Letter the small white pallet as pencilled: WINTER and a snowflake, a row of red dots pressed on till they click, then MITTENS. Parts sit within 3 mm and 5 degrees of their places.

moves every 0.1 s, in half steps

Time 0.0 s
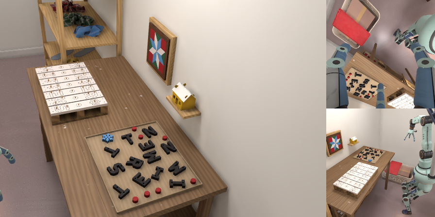C536 R396689407500600500439500579142t500418647i571541647m429541647e325606454

hold
B504499499
B515496495
B529491490
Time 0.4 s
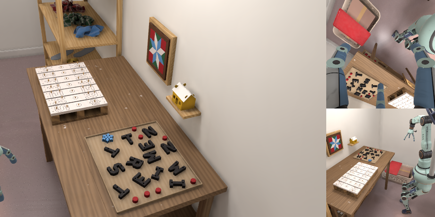C536 R398689407500600500440500580142t500418647i571541647m429541647e327606455

B542487485
B550485483
B553483482
B555483481
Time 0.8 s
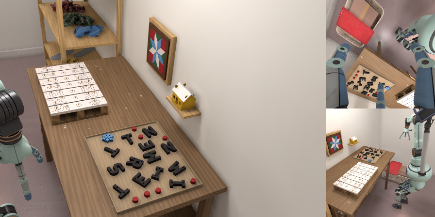C536 R418689411500600500444500583142t500418647i571541647m429541647e347606461

B550484482
B542487485
B531491489
B517495494
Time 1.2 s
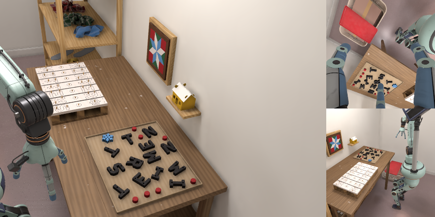C536 R434689412499600499448500585142t500418647i571541647m429541647e366606466

hold
hold
B500500500
B502500499
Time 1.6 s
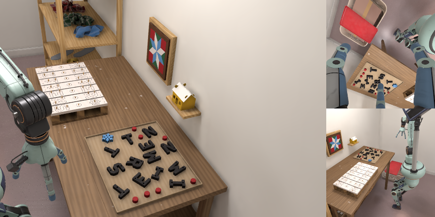C536 R433689412500600500448500585142t500418647i571541647m429541647e367606466

B504499499
B505498498
B506498498
B506498498
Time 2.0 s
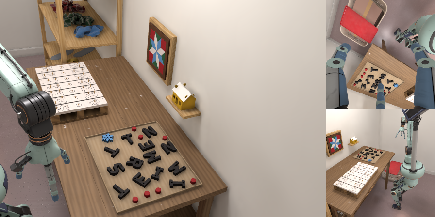C536 R435689412500600500448500586142t500418647i571541647m429541647e369606467

B507498498
B507498498
B508498497
B509498497
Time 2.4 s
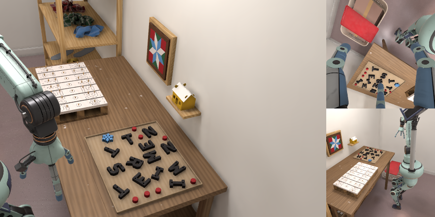C536 R438689412500600500449500586142t500418647i571541647m429541647e373606467

B509498497
B509497497
B509497497
B509497497
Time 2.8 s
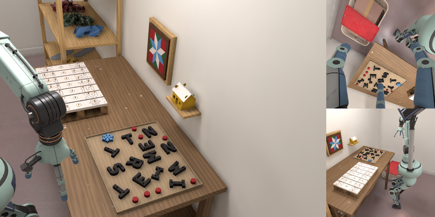C536 R442689413500600500450500587142t500418647i571541647m429541647e377606468

B510497496
B511497496
B510497496
B510497497
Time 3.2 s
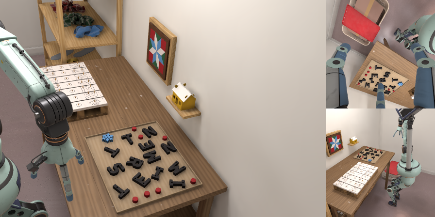C536 R446689413500600500451500587142t500418647i571541647m429541647e381606469

B510497497
B510497497
B510497496
B509498497
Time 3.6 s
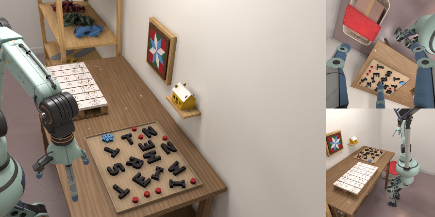C536 R449689413500600500452500588142t500418647i571541647m429541647e385606470

B508498497
B508497497
B508497497
B507498498
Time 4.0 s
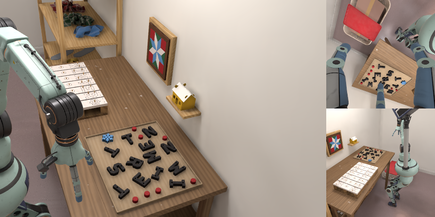C536 R452689413500600500453500588142t500418647i571541647m429541647e389606471

B506498498
B506499498
B505499498
B504499498
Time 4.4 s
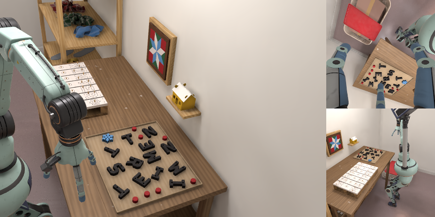C536 R454689413500600500453500588142t500418647i571541647m429541647e392606471

B503499499
B503499499
hold
hold
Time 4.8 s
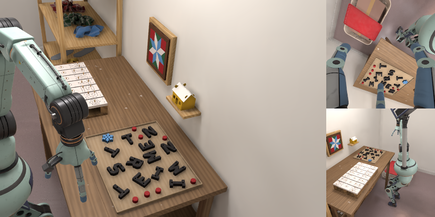C536 R455689413500600500453500588142t500418647i571541647m429541647e393606471

hold
hold
hold
hold
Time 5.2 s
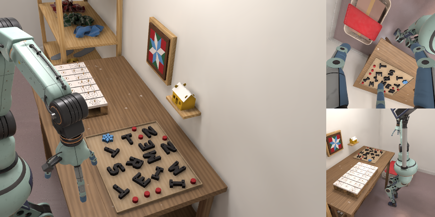C536 R455689413500600500453500588142t500418647i571541647m429541647e393606471

hold
hold
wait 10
R509506508t500503500i497498500m503498500
R519514518t500512500i490494500m510494500
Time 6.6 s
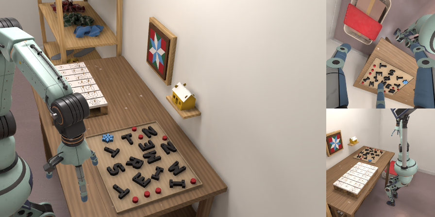C536 R456690414500600500453500588142t500420647i569540647m431540647e393606471

R535526536500502500500i490494500m510494500
R550536552t500510499i491495499m509495499
R566546567500502500500t500507499i491495499m509495499
R575554579500504500500t500505500i490495500m510495500
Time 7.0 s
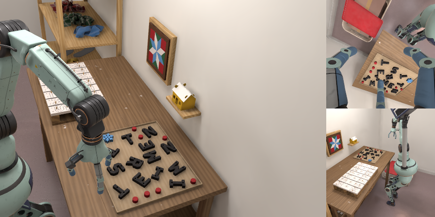C536 R469699427499600499455500589113t500434646i556532646m444532646e398608471

R581556582500506498500t500505500i489494500m511494500
R581556580502506498500t500506500i489494500m511494500
R581560582502504498500t500508500i490494500m510494500
R583560583500504498500t500509500i490494500m510494500
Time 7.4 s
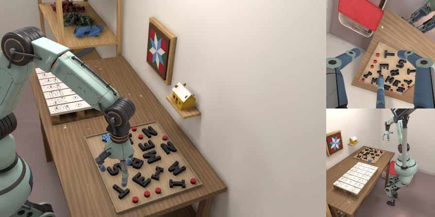C536 R486712445499600499458500591089t500442646i543525647m457525647e410613472

R582558585500506498500t500509500i490494500m510494500
R582558585502506498500t500509500i496497500m504497500
R581558582502506498500t500508500i496497500m504497500
R581558580500506498500t500512500i497498500m503498500
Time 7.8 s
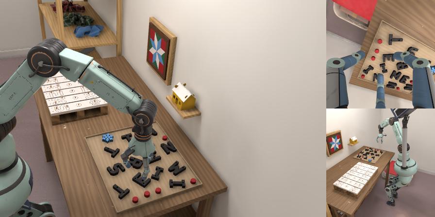C536 R504724464499600500462500593071t500453646i536521647m464521647e425622475

R581558582500506498500t500504500i493496499m507496499
R583558583500506498500t500517497i476486492m524486492
R583558583500506498500t500504499i495497499m505497499
R583560583t500501501i506504502m494504502
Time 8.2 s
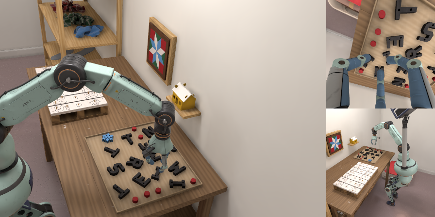C536 R522737482499600499466500594043t500465645i523513644m477513644e441638481

R581560580502504498500
R580560576502504498500t500498501
R568556565500504498500m497502500
R554554554
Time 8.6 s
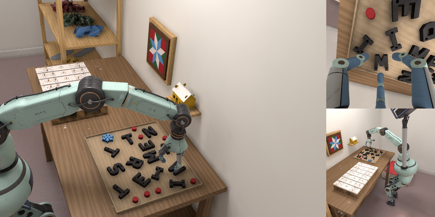C536 R538750498499600499469500595061t500461647i533519647m466519647e454662488

R536542534
R518530514
R507516504
R502504500
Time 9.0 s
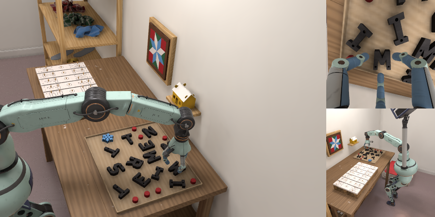C536 R542756502500600500469500595062t500461647i534520647m466520647e457675490

hold
hold
R500518502
R497534505
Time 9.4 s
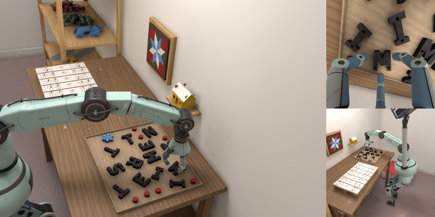C536 R541758502500600500469500595062t500461647i534520647m466520647e457675490

R497536505
R500528502
R500520500
R500514500
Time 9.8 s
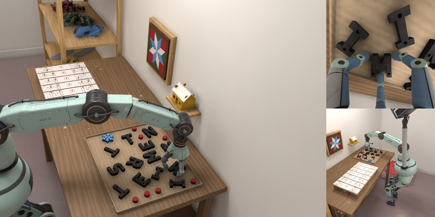C536 R541764502500600500469500595062t500461647i534520647m466520647e458678491

hold
hold
R500500498
hold
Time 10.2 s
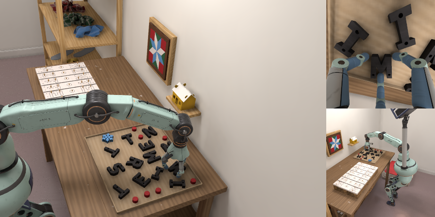C536 R541764502500600500469500595062t500461647i534520647m466520647e458678491

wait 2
Rt500505500i495497500m504498500
hold
Rt500505500i495497500m504497500
Rt500505500i495497500m504497500
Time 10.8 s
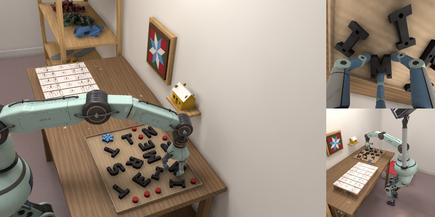C536 R541764502500600500469500595053t500466647i530517647m470518647e458678491

Rt500501500i499499500m504497500
Rm504498500
Rt500504499i495497498m503499499
Rt500508498i490494497m506497498
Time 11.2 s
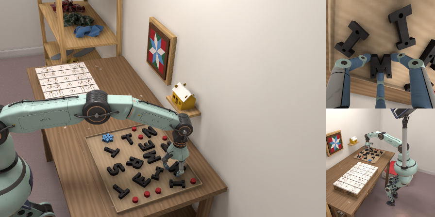C536 R541764502500600500469500595050t500466647i529517647m472516647e458678491

Rt500511497i486492495m510494496
hold
hold
Ri489491496
Rm510495497
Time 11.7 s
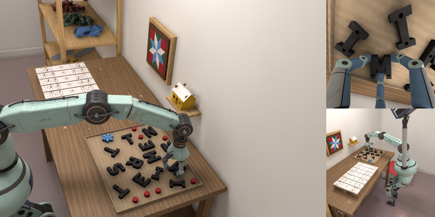C536 R541764502500600500469500595048t500468647i527517647m473515646e458678491

hold
hold
hold
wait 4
R500496500
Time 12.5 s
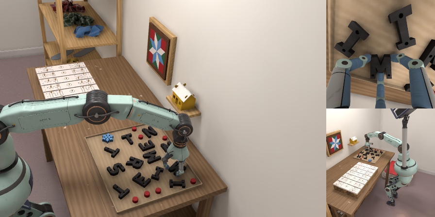C536 R541764502500600500469500595048t500468647i528517647m473515646e458678491

R500488500
R498472500
R496452499i489490496m509496497
R494434501
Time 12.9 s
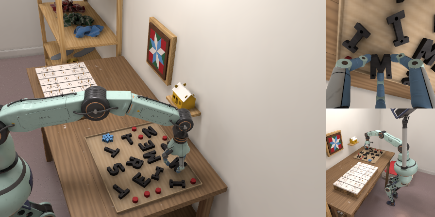C536 R541756502500600500469500595048t500468647i528516647m473515646e457674490

R488420499
R486418497
R484430497
R488446498
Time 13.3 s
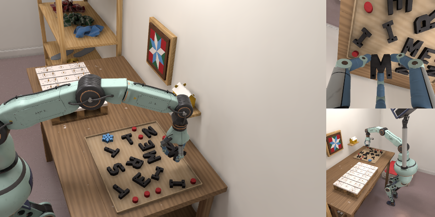C536 R538740502500600500469500595048t500468647i528516647m473516646e453662490

R494466499
R498484500
hold
hold
R500500502
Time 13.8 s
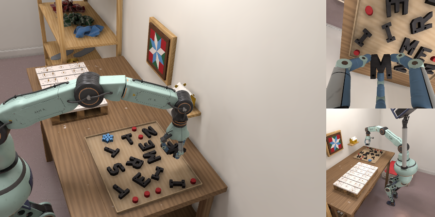C536 R537737502500600500469500595048t500468647i528516647m473516646e452659490

hold
hold
R491500494m508495498
R480500490
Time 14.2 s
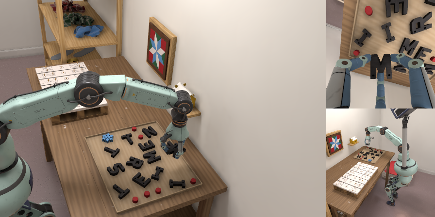C536 R537737501500600500469500595048t500468647i528516647m473516646e452658490

R465500482
R457500479
R463498482
R474500486
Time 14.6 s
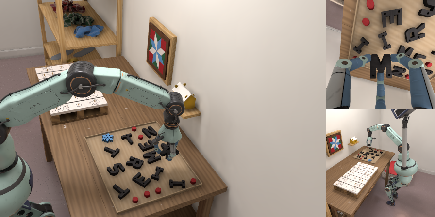C536 R529736498500600500469500595048t500468647i528516647m473515646e446647488

R487500493
hold
hold
hold
B500501500
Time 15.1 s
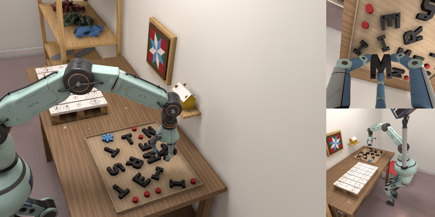C536 R527736497500600500469500595048t500468647i528516647m473515646e445645488

B502505500
B504511500
B506517500
Rm507495497 B508522500
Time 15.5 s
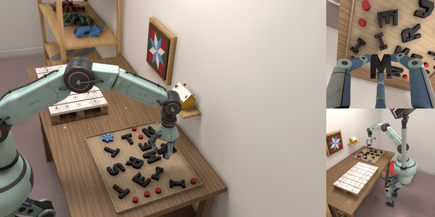C536 R526736501500600500469500595048t500468647i528516647m473515646e444645493

B510526500
B511529500
B513533499
R500500502 B513534499
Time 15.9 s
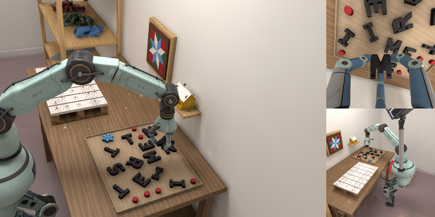C536 R525736515500600500469500595048t500468647i528516647m473515646e443645506

B513535500
B513534500
B513534500
B512532500
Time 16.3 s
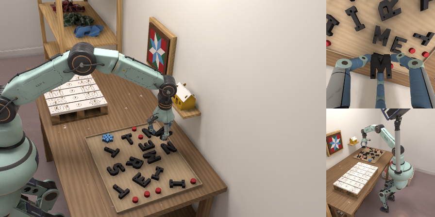C536 R523736531500600500469500595048t500468647i528516647m473515646e441645523

B510529500
B509525499
B508521499
B506516500
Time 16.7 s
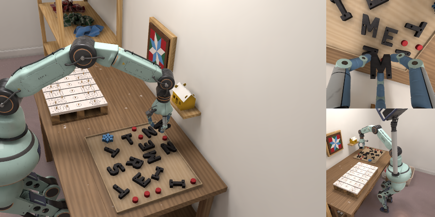C536 R521736543500600500469500595048t500468647i528516647m473515646e439645534

B504511500
Rm506495498 B502505500
hold
hold
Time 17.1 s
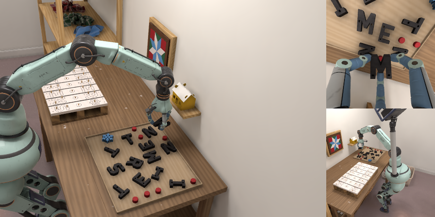C536 R521736546500600500469500595048t500468647i528516647m473515646e439645538

R492500509
R481500521
R466498536500502500500
R450498553500504500500
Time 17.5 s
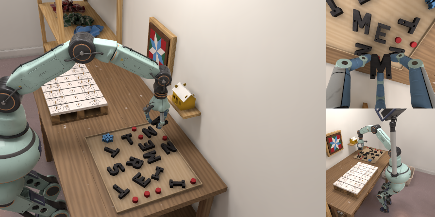C536 R517736550500600500470500595048t500468647i528516647m473515646e436642539

R434498572500504500500
R423498584500504500500
R418498589500506502500
R416500589500506502500
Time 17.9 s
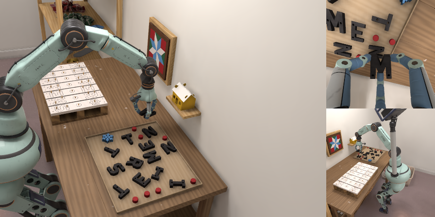C536 R501736568500600500473501596048t500468647i528516647m473515646e426633547

R416500589500506500500
R418498589502506500500
R418498587502508502500i490489496m506497498
R418500587500508502500
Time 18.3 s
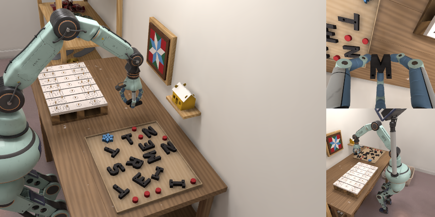C536 R482736588501600500478500598048t500468647i528516647m473515646e416626554

R416498591500508502500
R416498591502508502500
R418498589502508500500
R418500589502508500500
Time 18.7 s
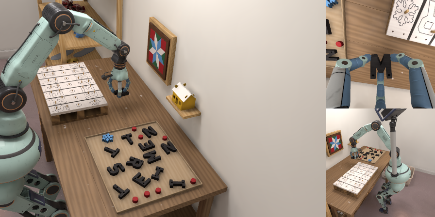C536 R464736608501600500485500599048t500468647i528516647m473515646e408624561

R418500589500506502500
R418498589500506502500
R418498587502508500500
R418498587502508500500
